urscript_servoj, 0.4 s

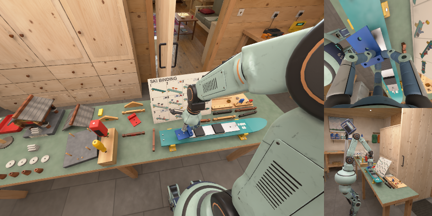R joints -2 5 131 1 38 51, 323 16 128, -3 1 -100, 65 -76 -3, 17, tips 0 -15 146, 13 9 145, -17 10 145. Torso joints 283. Base. Head -9 52. Camera 47 199 678, 61 -9 -78, -15 -99 0
servoj([-0.0410, 0.0943, 2.2899, 0.0096, 0.6591, 0.8918])
rq_move(224)
set_thumb([0.000, -0.015, 0.146])
set_index([0.013, 0.009, 0.145])
set_middle([-0.017, 0.010, 0.145])
set_torso([0.283])
set_base([0.000, 0.000, 0.0000])
set_head([-0.1501, 0.9009])

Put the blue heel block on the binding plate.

servoj([0.0217, 0.0986, 2.2963, 0.0204, 0.6473, 0.9781])
rq_move(250)
set_thumb([-0.001, 0.005, 0.134])
set_index([-0.005, -0.002, 0.134])
set_middle([0.006, -0.008, 0.128])
